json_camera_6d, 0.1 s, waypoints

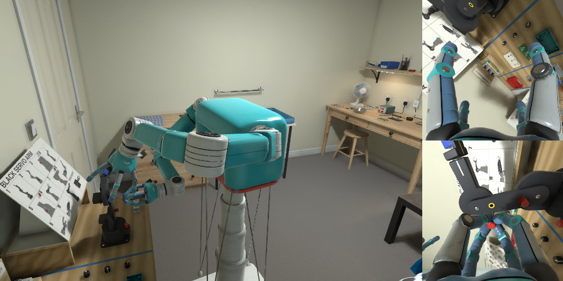R -345 235 1011, -92 16 -35, 28 90 -33, 8, tips 0 -11 123, 10 0 123, 0 10 123, -12 0 123. L -324 145 819, -49 83 27, 83 33 45, 126, tips 0 73 123, 73 0 123, 0 -72 124, -73 0 123. Base. Camera 1595, 0 -93 -38
{"right": {"position": [-0.345, 0.235, 1.011], "rotation": [-0.260, 0.403, 0.877, 0.283, 0.901, -0.330], "gripper": 0.008, "thumb": [0.000, -0.011, 0.123], "index": [0.010, 0.000, 0.123], "middle": [0.000, 0.010, 0.123], "ring": [-0.012, 0.000, 0.123]}, "left": {"position": [-0.324, 0.145, 0.819], "rotation": [-0.285, -0.447, 0.848, 0.826, 0.335, 0.454], "gripper": 0.126, "thumb": [0.000, 0.073, 0.123], "index": [0.073, 0.000, 0.123], "middle": [0.000, -0.072, 0.124], "ring": [-0.073, 0.000, 0.123]}, "base": [0.000, 0.000, 0.000]}

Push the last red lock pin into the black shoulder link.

{"right": {"position": [-0.349, 0.236, 1.007], "rotation": [-0.275, 0.403, 0.873, 0.265, 0.904, -0.334], "gripper": 0.000, "thumb": [0.000, 0.002, 0.115], "index": [-0.008, -0.002, 0.112], "middle": [-0.001, -0.010, 0.111], "ring": [0.008, -0.001, 0.110]}, "left": {"position": [-0.325, 0.145, 0.819], "rotation": [-0.285, -0.448, 0.848, 0.824, 0.338, 0.455], "gripper": 0.126, "thumb": [0.000, 0.073, 0.123], "index": [0.072, 0.000, 0.123], "middle": [0.000, -0.072, 0.123], "ring": [-0.073, 0.000, 0.123]}, "base": [0.000, 0.000, 0.000]}
